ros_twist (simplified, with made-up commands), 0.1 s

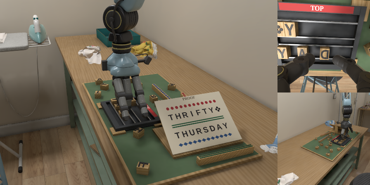R 402 193 73, 0 -3 -100, 35 -94 3, 35, tips 0 -30 176, 30 124 158, 0 28 178, -30 124 157. Camera 452 -630 484, 0 91 -41, 100 0 1

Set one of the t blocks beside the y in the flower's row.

twist: {linear: {x: -0.109, y: 0.172, z: 0.032}, angular: {x: 0.01, y: -0.01, z: -0.39}}
gripper: {position: 0.045}
thumb: {thumb_x: 0.000, thumb_y: 0.000, thumb_z: 0.000}
index: {index_x: 0.000, index_y: 0.000, index_z: 0.000}
middle: {middle_x: 0.000, middle_y: 0.000, middle_z: 0.000}
ring: {ring_x: 0.000, ring_y: 0.000, ring_z: 0.000}
